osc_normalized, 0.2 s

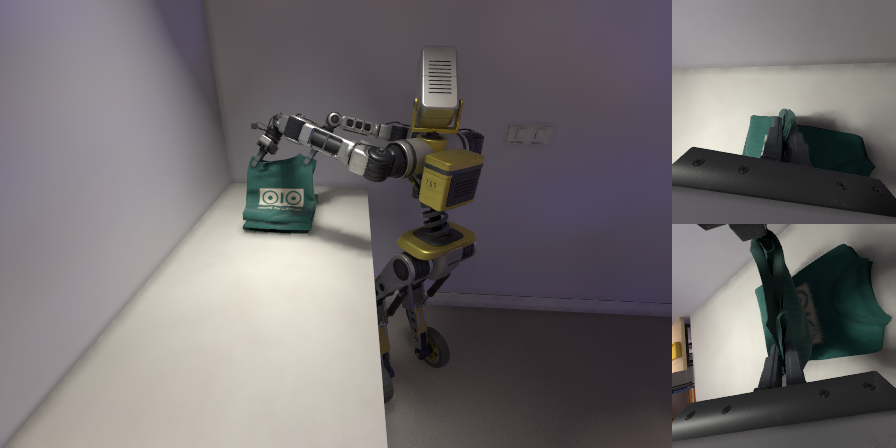R 451 273 230, -6 65 -76, 74 -48 -47, 7. L 561 462 218, -5 65 -76, 73 -49 -47, 7. Base. Camera -721 846 685, 74 -45 -50, -52 -86 2

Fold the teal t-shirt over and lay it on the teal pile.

[0.040, -0.025, -0.073, 0.024, 0.012, -0.014, 0.89, 0.043, -0.030, -0.068, 0.016, 0.006, -0.001, 0.91, 0.000, 0.000, 0.000]
